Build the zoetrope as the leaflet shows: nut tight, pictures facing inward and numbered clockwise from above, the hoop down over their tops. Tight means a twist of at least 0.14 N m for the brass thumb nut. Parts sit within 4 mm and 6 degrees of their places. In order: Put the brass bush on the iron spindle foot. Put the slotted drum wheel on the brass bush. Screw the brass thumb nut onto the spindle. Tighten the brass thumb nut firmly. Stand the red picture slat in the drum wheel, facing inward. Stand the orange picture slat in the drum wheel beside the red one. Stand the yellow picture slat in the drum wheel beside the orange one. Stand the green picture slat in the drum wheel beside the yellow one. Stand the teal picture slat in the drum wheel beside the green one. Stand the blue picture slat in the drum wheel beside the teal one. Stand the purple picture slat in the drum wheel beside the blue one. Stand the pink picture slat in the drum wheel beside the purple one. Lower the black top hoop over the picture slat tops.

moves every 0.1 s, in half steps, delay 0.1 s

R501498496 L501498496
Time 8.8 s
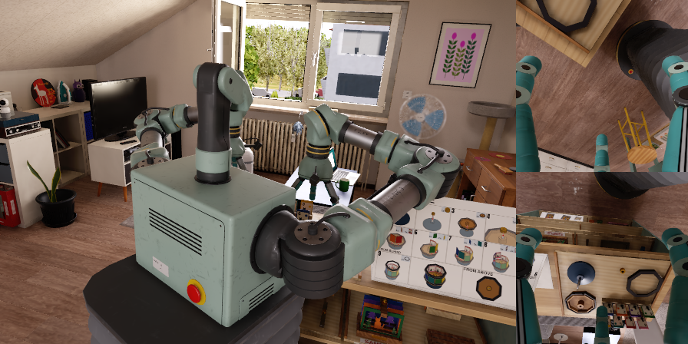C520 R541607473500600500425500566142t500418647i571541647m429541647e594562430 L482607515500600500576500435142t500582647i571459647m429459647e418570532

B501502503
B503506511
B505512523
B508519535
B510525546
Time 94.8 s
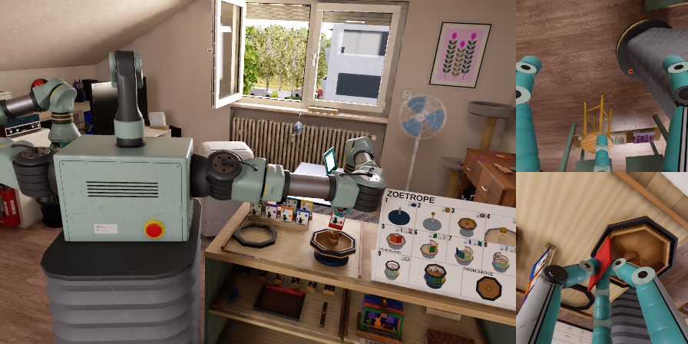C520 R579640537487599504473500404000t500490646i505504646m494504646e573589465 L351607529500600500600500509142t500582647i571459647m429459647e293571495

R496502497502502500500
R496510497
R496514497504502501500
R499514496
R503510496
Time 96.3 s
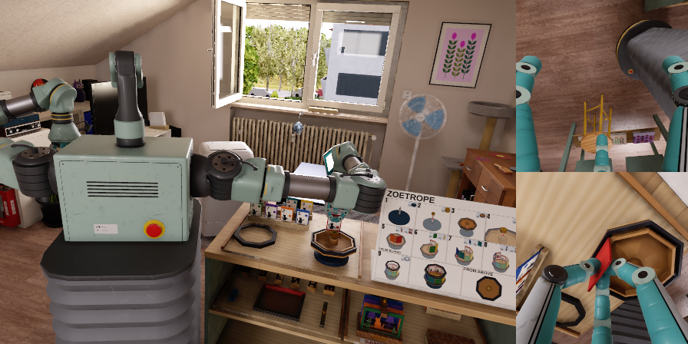C520 R574645537500600504492504400000t500490646i505504646m494504646e573590464 L351607529500600500600500509142t500582647i571459647m429459647e293571494

R472496495502450500500e500504502
R472496495502450500500
R471498493502450500500
R471496491502450500500
R473496489502452500500
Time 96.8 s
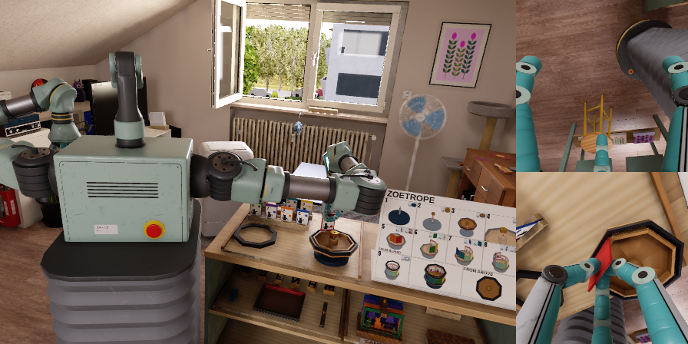C520 R569645536498600505525506403000t500490646i505504646m494504646e573590463 L351607529500600500600500509142t500582647i571459647m429459647e294571495

R475496490502454500500
R478498488502458500500
R483498491502468500500
hold
hold
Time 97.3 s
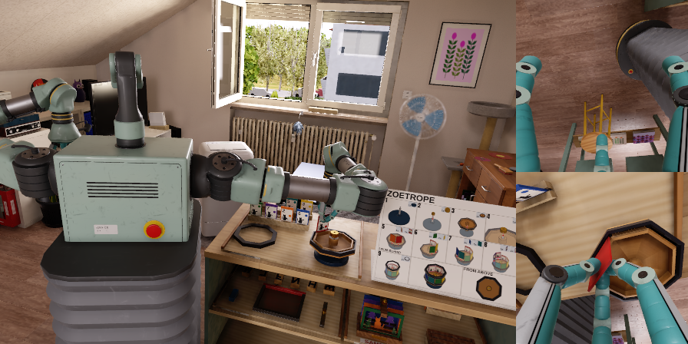C520 R566645535497600506546507412000t500490646i505504646m494504646e573590461 L351607529500600500600500509142t500582647i571459647m429459647e294571495

hold
R498496498
hold
Rt500510495i489493493m511493493
Rt500503499i496498498m504498498
R499496496t500499500i501500500m499500500
Rt500498500i502501500m498501500
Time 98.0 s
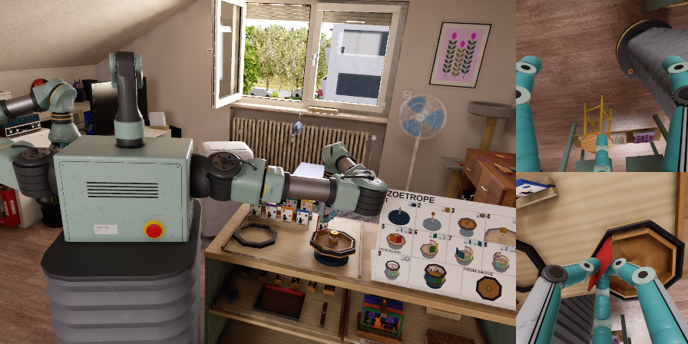C520 R566645535496600506547507412002t500489647i506505646m493505646e573590461 L351607529500600500600500509142t500582647i571459647m429459647e294571495

Rt500497499i503501499m497501499
Rt500496499i503502499m497502499
Rt500492499i509504500m492504500
Rt500495500i508504501m493504501
Rm494503501
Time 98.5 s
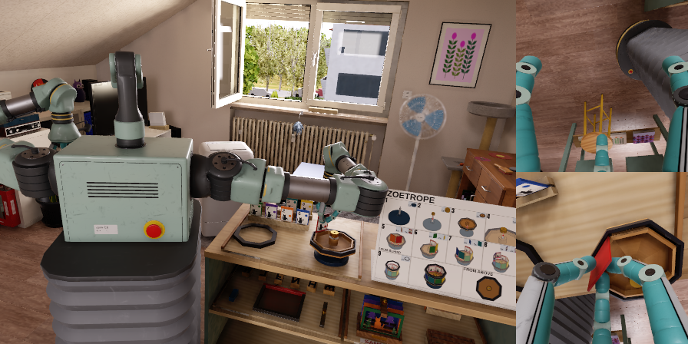C520 R566645535496600506547507412020t500481646i515509646m485509646e573590461 L351607529500600500600500509142t500582647i571459647m429459647e294571495

hold
hold
R498494498
R499484496498500500500
R498458498494502497500
R493436505491504494500
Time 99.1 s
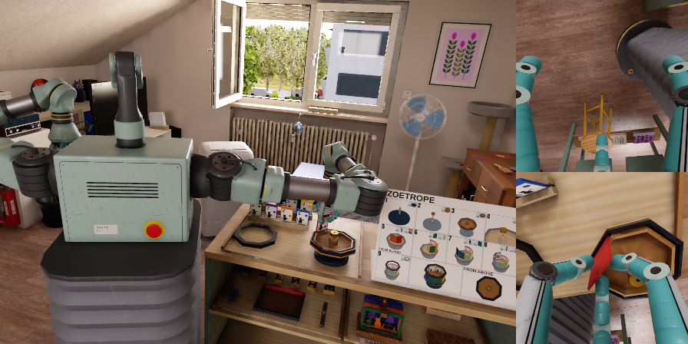C520 R566643534497600505547506412022t500481646i516510646m483510646e573590461 L351607529500600500600500509142t500582647i571459647m429459647e294571495

R475440528489518494500
R456462555491532494500
R440488575494544497500
R432504586498550500500
R430516587500554500500
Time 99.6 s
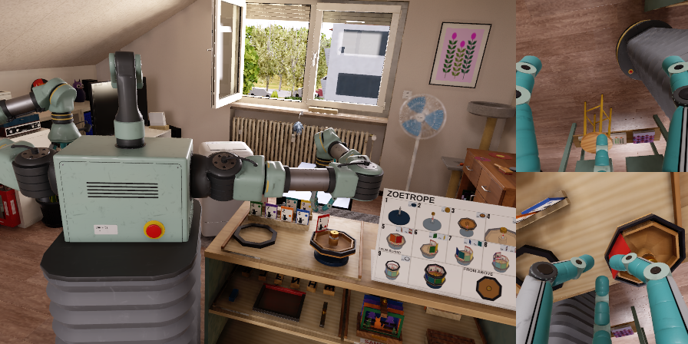C520 R558637545500600500529500404022t500481646i516510646m483510646e572582475 L351607529500600500600500509142t500582647i571459647m429459647e294571495

R428522589500554500500e472452605
R428528587500554500500e467456610
R430530589502554500500e463468607
R430532587502554500500e457476606
R430534585502552500500e454490604
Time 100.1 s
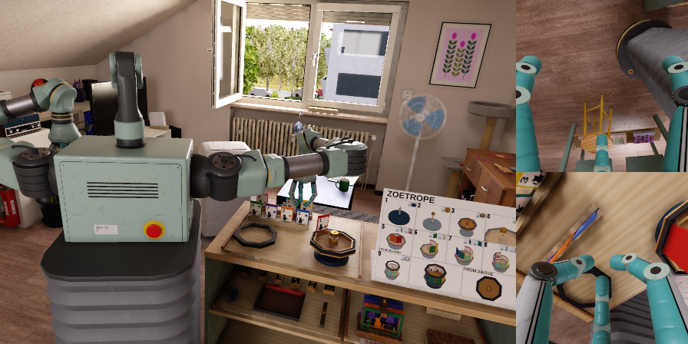C520 R545643562500600499493499400022t500481646i516510646m483510646e566575496 L351607529500600500600500509142t500582647i571459647m429459647e294571494

R441538571502544500500
R457538551502534500500
R475528528
R488514512
hold
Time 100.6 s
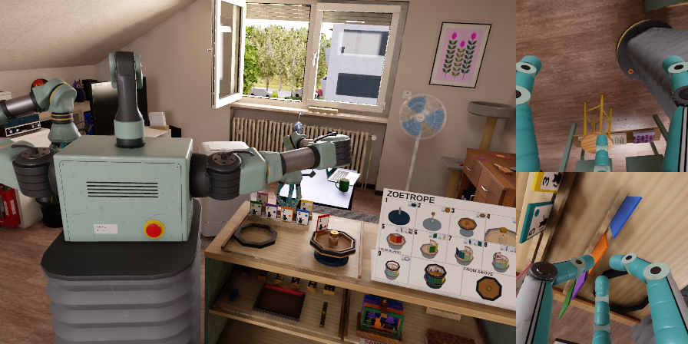C520 R537649573500600500472500404022t500481646i516510646m483510646e560576507 L351607529500600500600500509142t500582647i571459647m429459647e293571494

hold
hold
hold
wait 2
R498514498t500504500i496498500m503498500
R498530498
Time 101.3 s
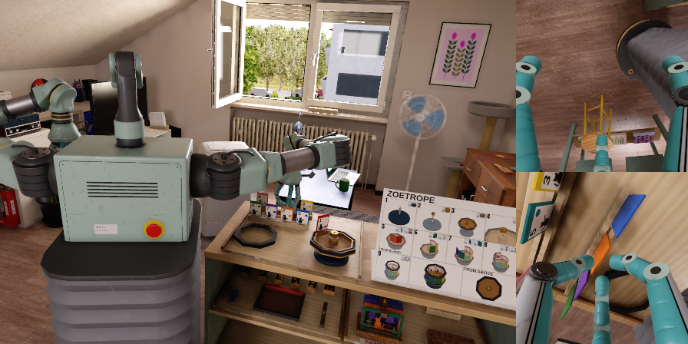C520 R537651573500600500471500404019t500483646i515509647m485509646e560576508 L351607529500600500600500509142t500582647i571459647m429459647e293571494

R498542498t500504500i496497500m504498500
R500540498t500504500i496497500m504498500
R500526498t500504500i496497500m504498500
Rt500504500i496497500m504498500
R498502498t500504500i495497500m504497500
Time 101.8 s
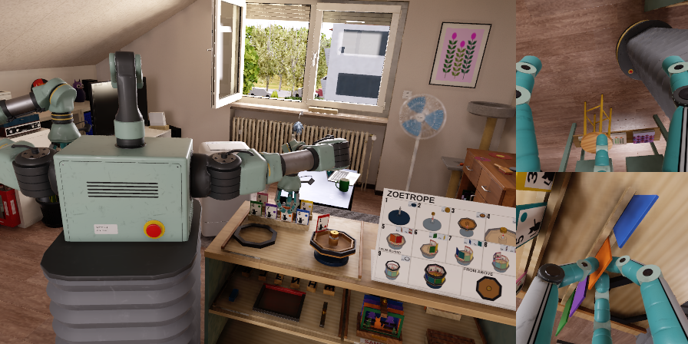C520 R537657573500600500471500404008t500488646i510505647m490506646e560578509 L351607529500600500600500509142t500582647i571459647m429459647e293571494

Rt500499500i499500500m504497500
Rt500499500m504497500
Ri501500499m505497500
Rt500504499i496497498m503498498
Rt500509496i489493494m508495494
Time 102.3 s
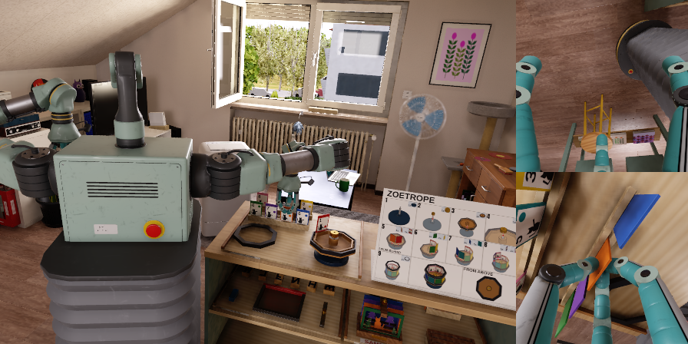C520 R537657573500600500471500404004t500488647i508505647m494504647e560579509 L351607529500600500600500509142t500582647i571459647m429459647e293571494

Rt500513493i484491490m513492489
Rt500513493i484490489m515491489
R498494498
R498474498i485491490
R498448498
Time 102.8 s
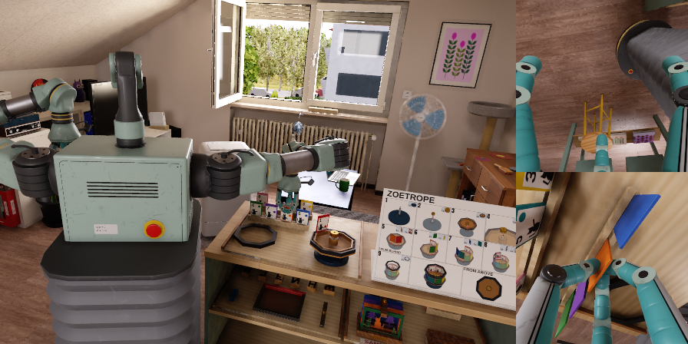C520 R537657573500600500471500404000t500490646i506504645m494504646e560578509 L351607529500600500600500509142t500582647i571459647m429459647e293571494

R498412498
R503386496
R521382483
R547398465500502502500
R577432442501502504500
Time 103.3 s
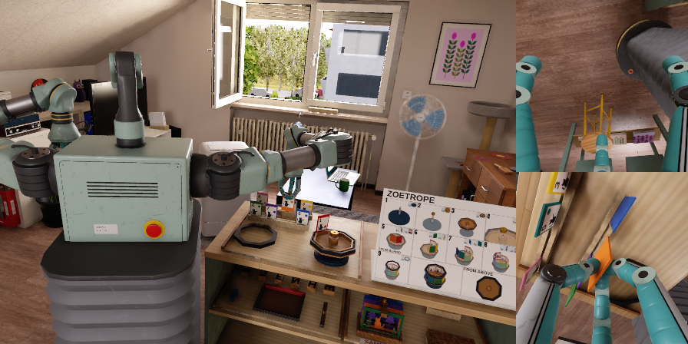C520 R539638571500600500471500404000t500490646i506504645m494504646e562572504 L350607529500600500600500509142t500582647i571459647m429459647e293571494

R600464428503502509500
R614488418503500509500
R620500415503500509500
R621506413503500509500
R619510413502502511500
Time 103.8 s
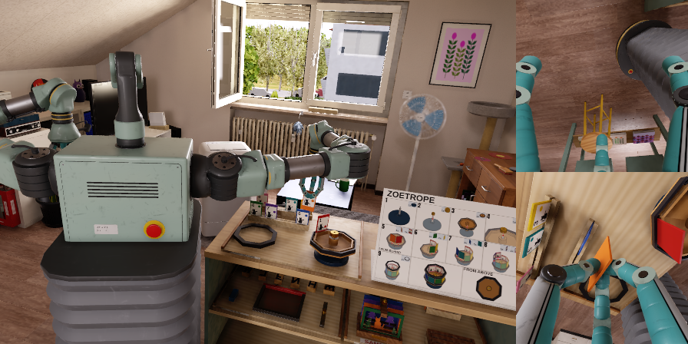C520 R563635555493600503471501404000t500490646i506504645m494504646e570578485 L351607529500600500600500509142t500582647i571459647m429459647e293571494

R613516410502502511500
R602522406503502509500
R573520409503500507500
R545518416
R518508442e502528456
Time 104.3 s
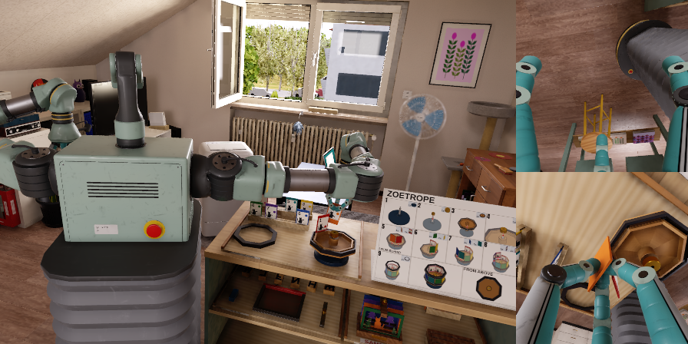C520 R578638540488599505470501405000t500490646i506504645m494504646e573586468 L351607529500600500600500509142t500582647i571459647m429459647e293571494

Re500520478
hold
R499498496
hold
hold
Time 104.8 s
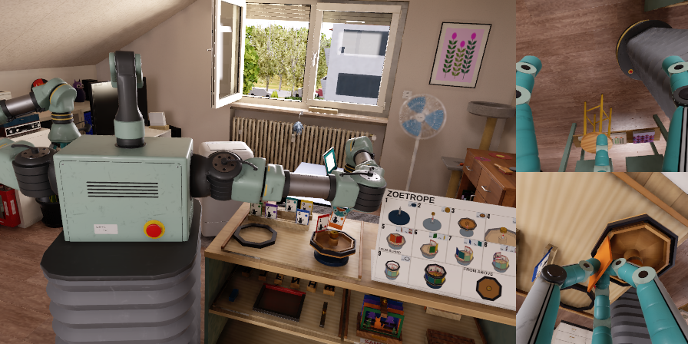C520 R579639536488599504470500405000t500490646i506504645m494504646e573589465 L351607529500600500600500509142t500582647i571459647m429459647e293571494

R499504496498500500500
R497510495498498502500
R496514497
R498514498
R502510498500500500500
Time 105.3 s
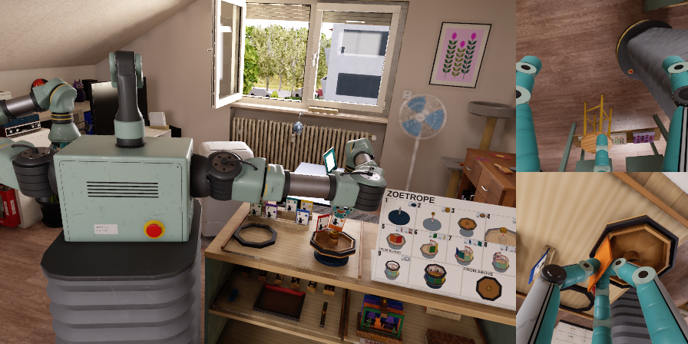C520 R579641536487599503471499404000t500490646i506504645m494504646e573589465 L351607529500600500600500509142t500582647i571459647m429459647e293571494

R505506497500502498500
R499506496499504492500
R490508496499502484500
R484510499498500479500
R480510501498496479500
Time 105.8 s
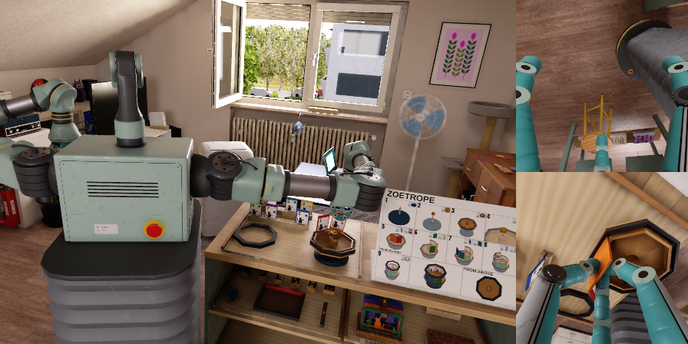C520 R579644536493600503470500405000t500490646i506504645m494504646e573589465 L351607529500600500600500509142t500582647i571459647m429459647e293571494

R475506502499484484500
R473502501500472490500
R473500501501460496500
R472498499500454498500
R472496499502450500500
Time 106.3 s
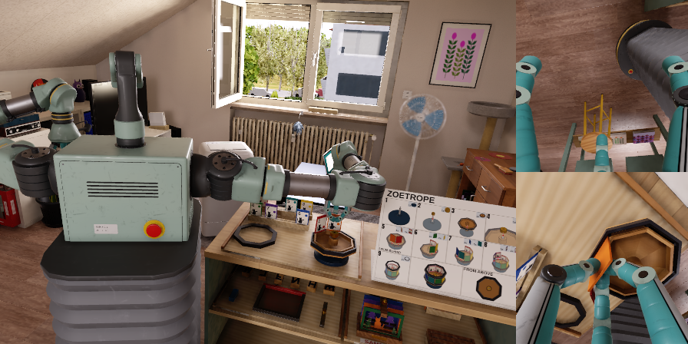C520 R575645537500600502487502401000t500490646i506504645m494504646e573588465 L351607529500600500600500509142t500582647i571459647m429459647e293571494

R470496497502450500500
R470496495502448500500
R469496493502448500500
R471496491502448500500
R471496489502450500500e499508496
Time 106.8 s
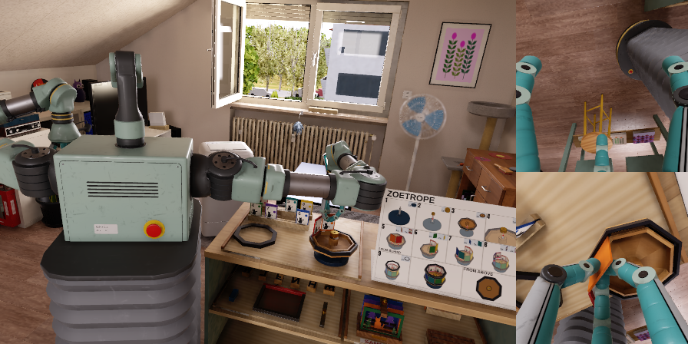C520 R569645536499600503525503403000t500490646i506504645m494504646e573588464 L351607529500600500600500509142t500582647i571459647m429459647e293571494

R474496487502452500500
R476498488500456502500
R484498489500468502500
hold
hold
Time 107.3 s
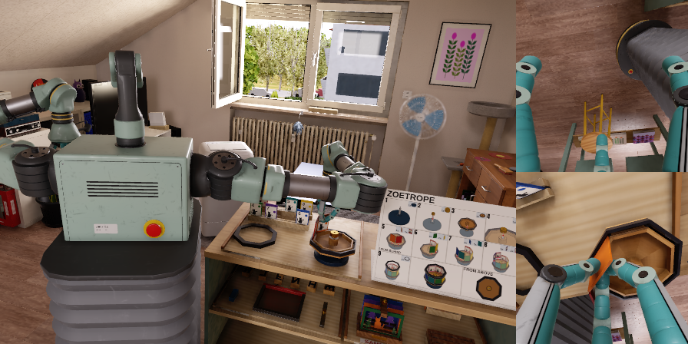C520 R565645535498600503547503412000t500490646i506504645m494504646e573589463 L351607529500600500600500509142t500582647i571459647m429459647e293570495

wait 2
Rt500509495i489493493m511493493
Rt500503499i496498498m504498498
R499496496t500499500i501500500m499500500
Rt500498500i502501500m498501500
Rt500497499i503501499m497501499
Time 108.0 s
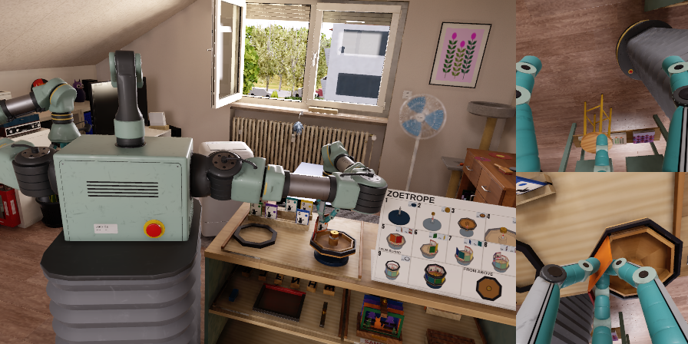C520 R565645535498600503547503412004t500487647i507505646m493505646e573589463 L351607529500600500600500509142t500582647i571459647m429459647e293571494

Rt500496499i503502499m497502499
Rt500492500i508504500m492505500
Rt500495501i508504501
Rm494503501
hold
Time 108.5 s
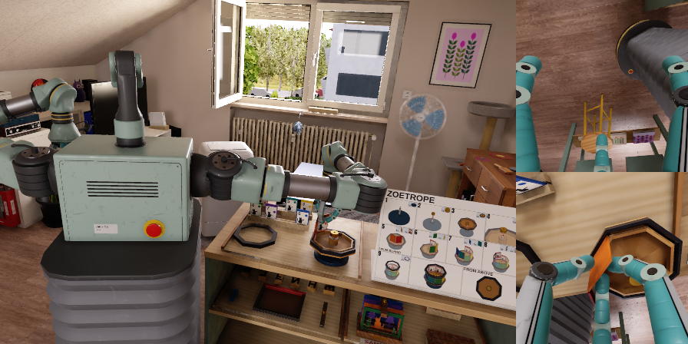C520 R565645534498600503547503412020t500480646i515509646m485509646e573589463 L351607529500600500600500509142t500582647i571459647m429459647e293571494

Ri501501501
R498492498
R498484498
R498458500498502498500
R499436508495504495500
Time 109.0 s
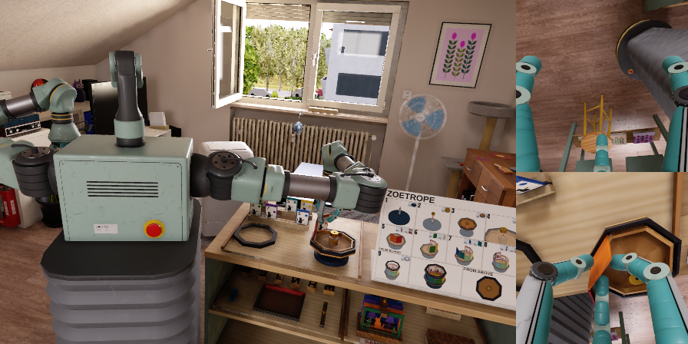C520 R565643534498600503547503412023t500480647i517510647m484510646e573589463 L351607529500600500600500509142t500582647i571459647m429459647e293571494

R492440543495518495500
R488464581494532497500
R484492613498546498500
R484510627498550500500
R483520631500554500500
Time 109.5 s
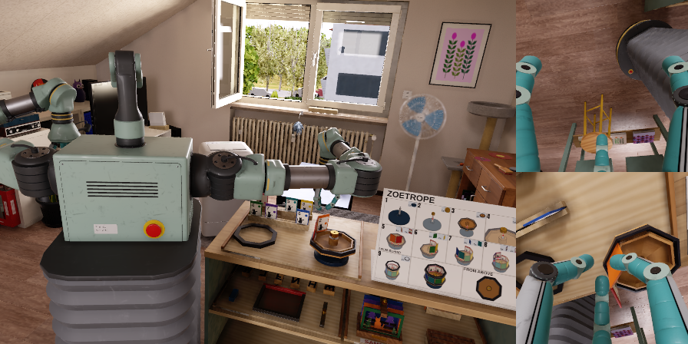C520 R564637549500600500528500404023t500480647i517510647m484510646e571580479 L351607529500600500600500509142t500582647i571459647m429459647e293570495

R481524631502554500500
R481526631502554498500
R481528631502554498500
R481530631502554498500
R482532627502552498500
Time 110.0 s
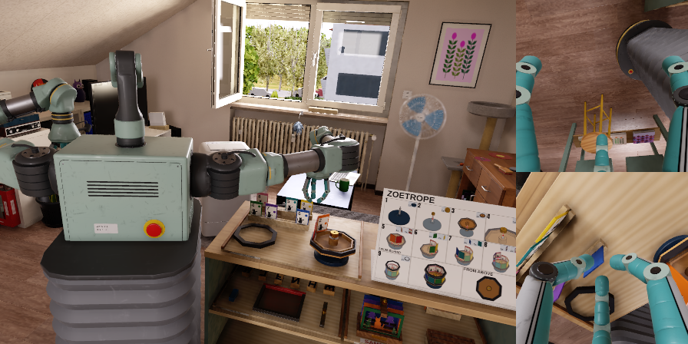C520 R561644578500600499489499401023t500480647i517510647m484510646e562576505 L351607529500600500600500509142t500582647i571459647m429459647e293570494

R483534607502542498500
R488536579502532498500
R492526545
hold
R497502504502504500500
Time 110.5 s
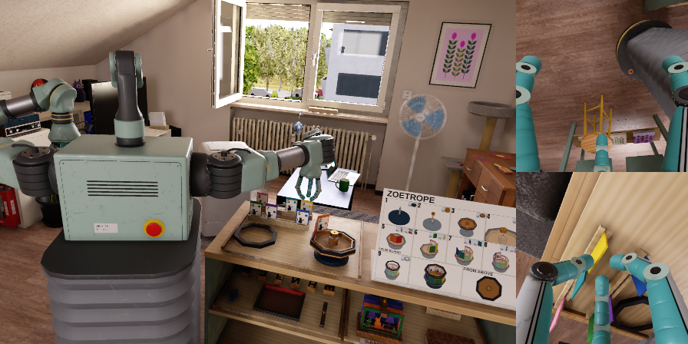C520 R559650591500600500471500404023t500480647i517510647m484510646e551579521 L351607529500600500600500509142t500582647i571459647m429459647e293570494

R498498498
hold
hold
R498514498t500505500i496497500m503498501
R498530498
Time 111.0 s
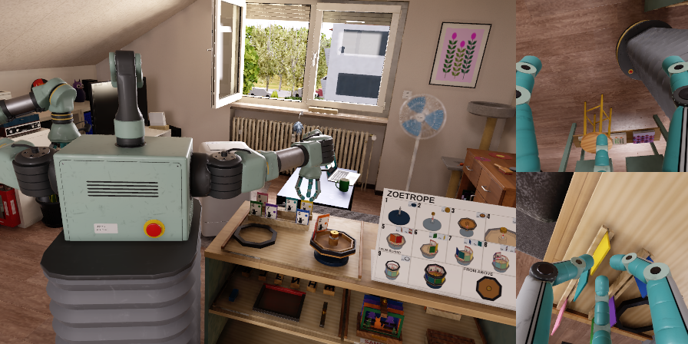C520 R559651591500600500471500404019t500483647i515509647m485509647e551580521 L351607529500600500600500509142t500582647i571459647m429459647e293570494

R498540498t500505500i495497500m504497500
R498540498t500505500i495497500m505497500
R500526498t500505500i495497500m505497500
Rt500505500i495497500m505497500
Rt500501499i495497499m506497499
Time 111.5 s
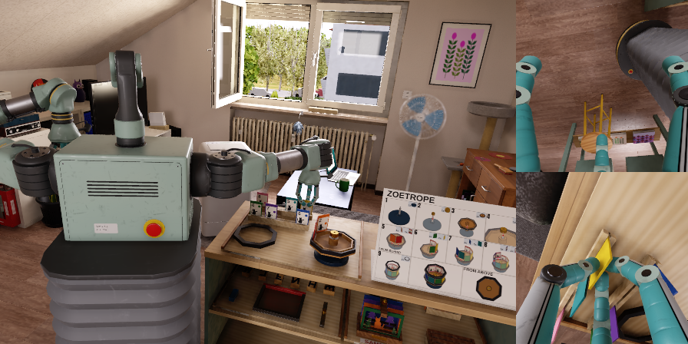C520 R559657591500600500471500404006t500489647i509505647m490506647e550583522 L351607529500600500600500509142t500582647i571459647m429459647e293570494

Rt500500499i500499499m506497499
Rt500505498i495496497m504497497
Rt500511495i490493493m508494493
Rt500516492i484490489m513491490
Rm514490490
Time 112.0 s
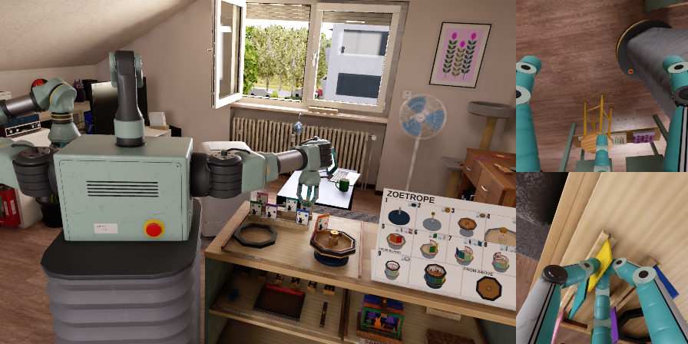C520 R559657591500600500471500404000t500491646i506504646m494504646e550583522 L351607529500600500600500509142t500582647i571459647m429459647e293570494

Rm513490491
Ri486490490
R496492497
R498474498
R499450494e500470500 Le502500502
R509426473500500502500
R519414449501500504500
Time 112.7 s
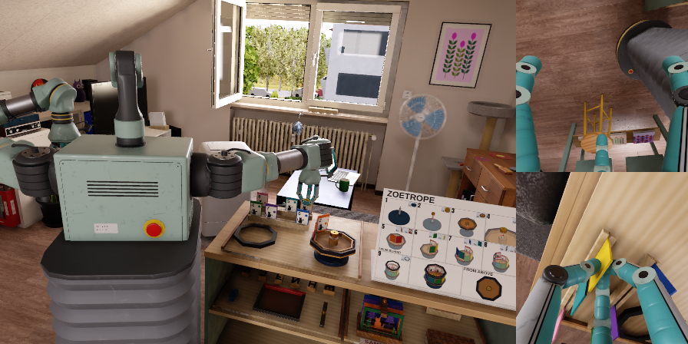C520 R559653591500600500471500404000t500491646i506504646m494504646e551580521 L351607529500600500600500509142t500582647i571459647m429459647e293570494

R533426412501500506500i487489490m512489491
R546446386503500509500
R554466367502500511500i485490490m515491490
R557474362504500511500
R557478360502500511500
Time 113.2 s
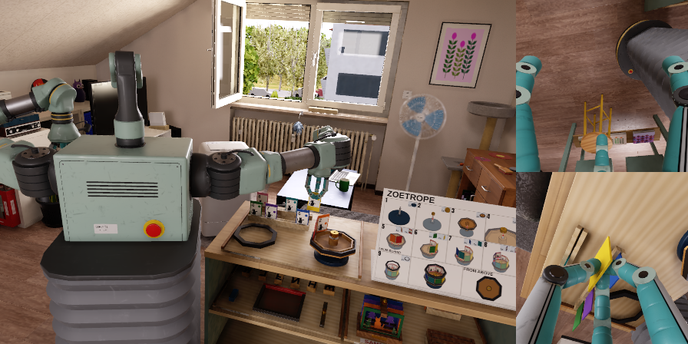C520 R567642573496600502471500404000t500491646i506504646m494504646e565576499 L351607529500600500600500509142t500582647i571459647m429459647e293570494

R555478359502500511500
R553482359502500511500
R546484362503500509500
R535492378
R521500400
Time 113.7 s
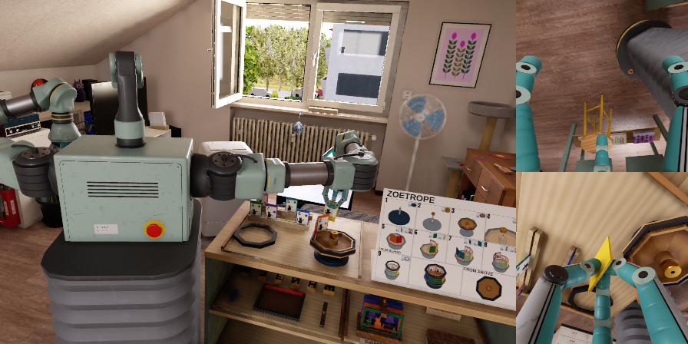C520 R578638544489599505471501404000t500491646i506504646m494505646e572584472 L351607529500600500600500509142t500582647i571459647m429459647e293570494

R509502435500500502500
hold
hold
R499498496
hold
